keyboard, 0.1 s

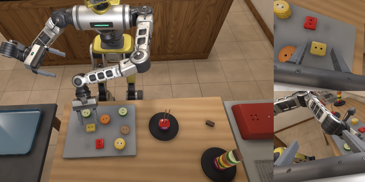R -379 608 531, 93 34 -14, -16 4 -99, 110. L -259 804 329, 10 72 -68, -99 0 -14, 60. Camera 1732, -3 85 53, 100 3 0

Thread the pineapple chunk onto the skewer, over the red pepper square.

-
